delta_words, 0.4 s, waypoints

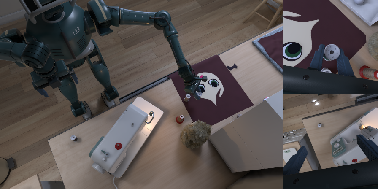R -288 693 338, 0 100 0, 87 0 49, 110. L 378 1094 491, 55 77 -33, -51 -1 -86, 27. Camera 1208, 3 91 41, 100 -3 0

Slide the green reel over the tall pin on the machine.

R right 0 L left 87 up 112 near 62 cw 12 close 5
